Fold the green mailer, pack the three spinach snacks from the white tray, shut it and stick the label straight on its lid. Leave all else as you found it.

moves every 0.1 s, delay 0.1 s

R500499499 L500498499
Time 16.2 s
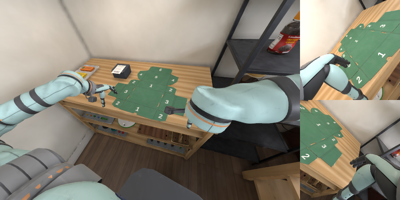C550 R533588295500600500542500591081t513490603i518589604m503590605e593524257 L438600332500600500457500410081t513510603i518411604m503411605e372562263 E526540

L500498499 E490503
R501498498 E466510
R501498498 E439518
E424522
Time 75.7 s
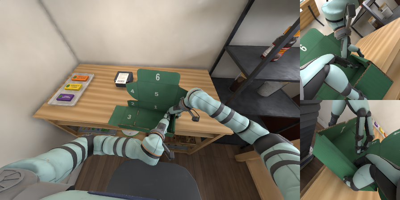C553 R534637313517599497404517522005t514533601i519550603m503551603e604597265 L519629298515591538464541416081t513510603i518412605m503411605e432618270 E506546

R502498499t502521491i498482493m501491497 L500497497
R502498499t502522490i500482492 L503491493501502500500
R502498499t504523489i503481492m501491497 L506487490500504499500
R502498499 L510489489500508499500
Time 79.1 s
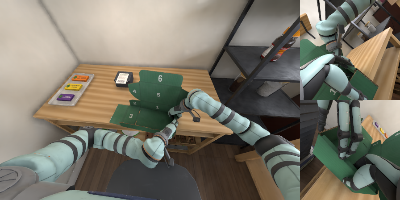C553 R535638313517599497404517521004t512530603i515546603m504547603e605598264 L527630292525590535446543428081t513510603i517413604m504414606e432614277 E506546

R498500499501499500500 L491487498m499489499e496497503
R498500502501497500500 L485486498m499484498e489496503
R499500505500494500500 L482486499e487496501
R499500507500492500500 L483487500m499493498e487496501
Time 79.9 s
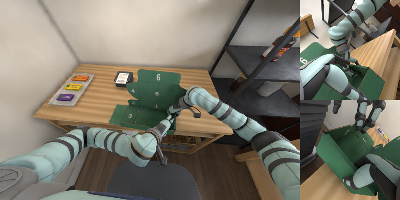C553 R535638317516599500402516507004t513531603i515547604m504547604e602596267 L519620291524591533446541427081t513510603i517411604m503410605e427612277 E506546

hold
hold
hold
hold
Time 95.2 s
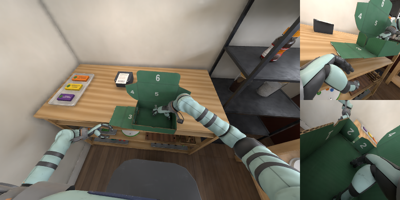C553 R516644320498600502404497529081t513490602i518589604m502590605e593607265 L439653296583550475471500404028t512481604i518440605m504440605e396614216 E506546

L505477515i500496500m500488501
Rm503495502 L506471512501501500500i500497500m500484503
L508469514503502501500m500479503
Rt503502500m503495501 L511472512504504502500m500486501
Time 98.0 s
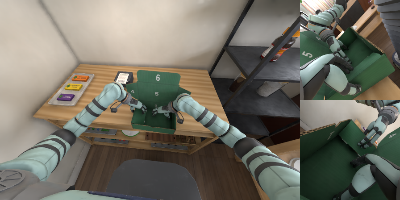C553 R516644319497600502404497529081t513492602i518589604m504590605e592607265 L482634321497600501400497503038t512487604i518437605m503436605e411608275 E506546

L501505499500502508500t501489498i500504499m501504499
L501502500t501492499i500501500m500503500
L501501500500500500500t500494499i500499500m500501500
Lt500496499i500498500
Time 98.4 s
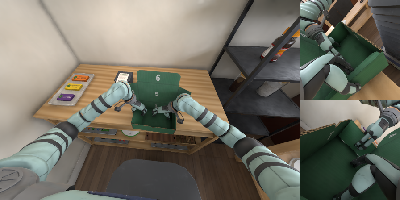C553 R516644319497600501404497529081t513492602i518589604m504590605e592607265 L482636321483599502402483508034t512485604i517440605m503438605e412605280 E506546

Lt500497500i500498500
Li500498500m500499500
Lt500497500
Lt500497500
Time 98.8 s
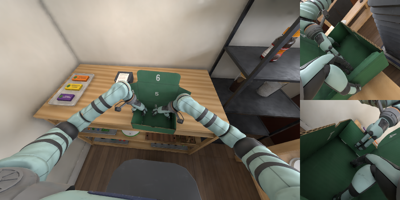C553 R516644319497600501404497529081t513492602i518589604m504590605e592607265 L482636321483598502402483508037t512487604i517437605m503437605e412605279 E506546

Lt500495499m500501500
L500500500t501485497i500507499m500504499
L499500500t502477495i500512498m500507499
L499500500m500508498
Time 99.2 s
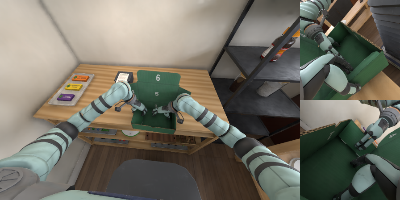C553 R516644319497600501404497529081t513492602i518589604m504590605e592607265 L481637321483598502402483508034t512485604i518440605m503437605e412605279 E506546

L499499499t502477495i500510498m500508499
L500499499t502477494i500509498m500506499
L500499500t502476493i500509498m500506499
L500500500499500499500t503475492i499509498m501506499
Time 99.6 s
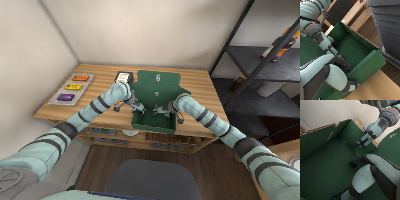C553 R516644319497600502404497529081t513491602i518589604m504589605e593607265 L480637321483598502402482508021t512479604i518447604m503445604e412605279 E506546

L500500500t503474491i499511497m501508498
L499500500t503474490i499512495
Lt503473489i500513495m500509497
L499500500t503473489m500510496
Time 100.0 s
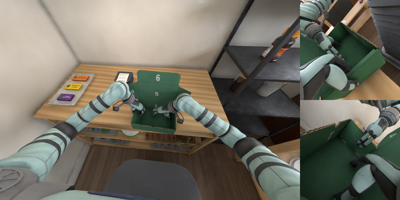C553 R516644319497600501404497529081t513492602i518589604m504590605e592607265 L480636321483599502402483508019t512477604i517447604m504444605e411604279 E506546

L498500500t503472488i499514495
L498500500
L497500500t503472488i499515494m500511496
L497500500
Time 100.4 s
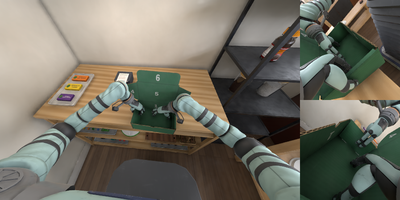C553 R516644319498600501404497528081t513492602i518589604m504590605e592607265 L479636321484599502402484508017t512475603i517446604m503444605e410604278 E506546

L497499500i500517493m501513495
hold
hold
L498499500
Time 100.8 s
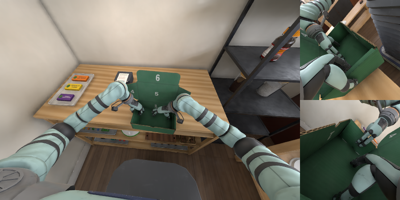C553 R516644319498600501404497528081t513492602i518589604m504590605e592607265 L478636321484599502402484508014t512473603i517448604m504445604e409604278 E506546

Rm497496502 Lt504473487i499517493m500512495
hold
Lt504476489i500514495m500508498
hold
Lt504475488i501514494
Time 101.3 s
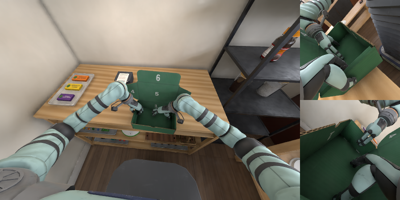C553 R516644319497600502404497528081t513492602i518589604m503590606e593607265 L478636321483599502402483508004t511469602i516453603m504451603e409604278 E506546

hold
Rm497496501 L501500500
L501503500
L501505500
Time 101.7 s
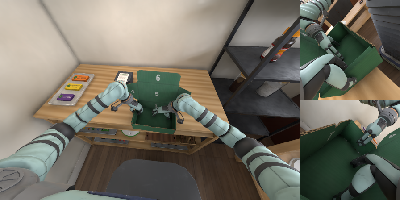C553 R516644319497600502404497528081t513492602i518589604m503590605e593607265 L478637321483599502402483508004t511469603i514453603m504452604e410604278 E506546

Rm498496501 L501507501
L501509501
L501511501t505473486
Rm499496501 L500512501
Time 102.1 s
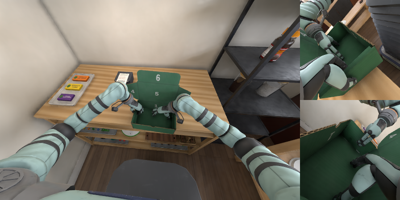C553 R516644320497600502404497528081t512492602i518589604m502590605e592607266 L478637321484599502402484508004t511469603i514454602m504452603e410605279 E506546

Rt502502500
hold
L500509501
hold
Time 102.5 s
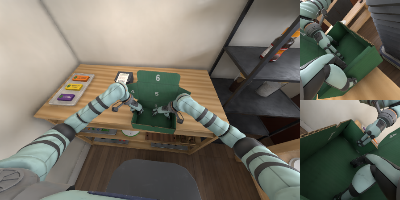C553 R516644320498600502404497528081t512492602i518589604m502590605e592607266 L478638321484599502402484508004t511470603i514455602m504453603e410605278 E506546

Rm500496502
Rt503502501
hold
Rm500495501
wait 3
R502506501t503502500
R502496501 L500506501
R502486501 L500504501
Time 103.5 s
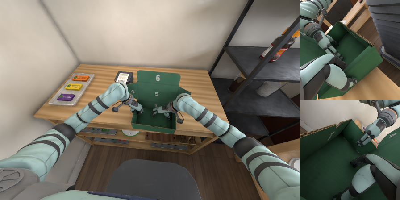C553 R516644320498600502404497529081t513492602i518589604m503590605e592607266 L478638321484599502402484508004t511470603i514455602m504453603e410605278 E506546

R500483501t500498501m500499501 L499503500
R500486499t498497501m500503500 L499504500
R500481498m500504499
R500472498t498499500
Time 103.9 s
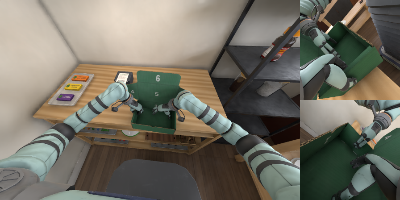C553 R516639319498600501404498529081t515492603i518589604m503586606e594604266 L478637320484599502402483508004t511470603i514454602m504453603e409604277 E506546

R500462498 L500504501
R501454499 L500504503
R510455503500499500500e510476513 L501504507e508503501
R521459507501498500500e514477508 L503504511
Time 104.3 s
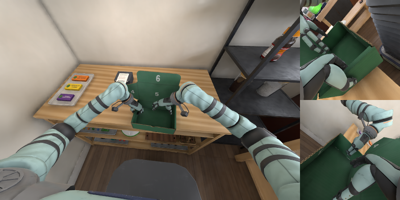C553 R516623318498600501404498529081t513490603i518589604m503590605e597596272 L478637321484599502402483508004t511470603i514454602m504453603e410604278 E506546

R531466511502497499500e518477503 L504504514
R538473514502497499500 L504504517500501501500
R540475515502497499500 L505504519
R540475516503496498500 L505504520500501500500
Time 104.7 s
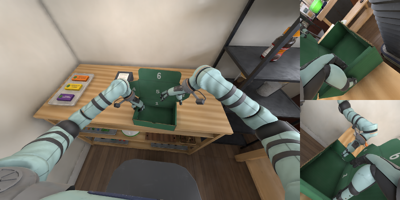C553 R529607323499600504403498525081t513490603i518589604m503590605e605586273 L480637327483599502402483509004t511470603i514454602m504453603e414604281 E506546

R540476516503496498500 L504504520
R539477515503497498500 L504504519
R533480512503497499500 L503504516
R525484509502498499500 L502504512500500500500
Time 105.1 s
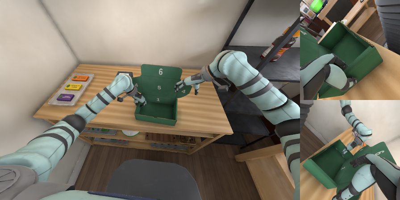C553 R544598329501600508402499520081t513490603i518589604m503590605e612577271 L482637334483599502402483510004t511470603i514454602m504453603e419601286 E506546

R513491505 L501504508
R503497502 L500504505
hold
L499504501
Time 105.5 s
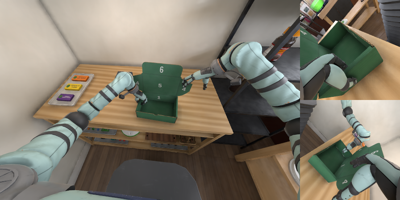C553 R554593333501599511402499518081t513490603i518589604m503590605e614574271 L483637339483599502402483510004t511470603i514454602m504453603e422600288 E506546

hold
L499504501500500500500
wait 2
R500500501
hold
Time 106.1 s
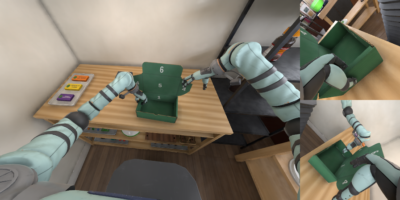C553 R554593333502599511402500518081t513490603i518589604m503590605e614574271 L483637339483599502402483511004t511470603i514454602m504453603e422600288 E506546

hold
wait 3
B500502499
B501510493
B501522484
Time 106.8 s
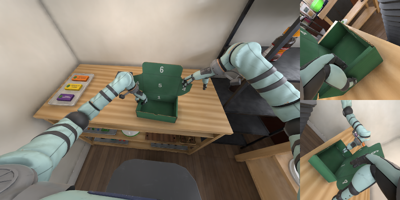C553 R554593333502599511402500518081t513490603i518589604m503590605e614574271 L483637339483599502402483511004t511470603i514454602m504453603e422600289 E506546

B502535474
B503546466
Lt506473487i502513494m500507497 B504554461
R496499501 B505559458
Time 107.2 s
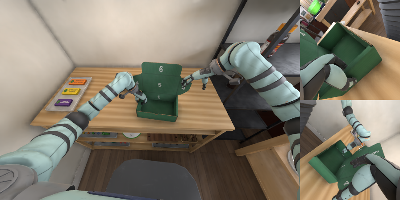C553 R552593333501599511402499518081t513490603i518589604m503590605e612574271 L482637339483599502402483511004t511469603i514454602m504452603e420600288 E506546

B505560457
B505556458
B504549463
B503541470
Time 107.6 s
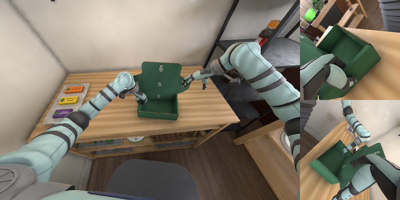C553 R554593333502599511402500518081t513490603i518589604m503590605e615574271 L484637339484599502402484511004t512469603i514453602m504452603e424600289 E506546

B502529479
Lt504475488i503515494 B501516488
hold
hold
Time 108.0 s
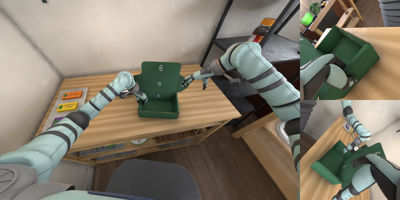C553 R554593333502599511402500518081t513490603i518589604m503590605e616574270 L484637339484599502402484511004t512469603i514453603m504453603e424600288 E506546

hold
Lt503473486
hold
hold
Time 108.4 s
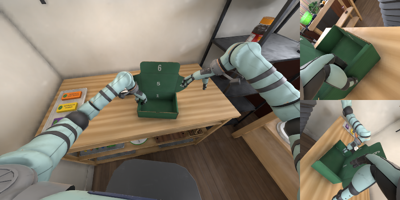C553 R553593333502599511402500518081t513490603i518589604m503590605e614574271 L483637339483599502402483510004t513470603i516454603m504454603e422600288 E506546

hold
hold
L500499500
hold
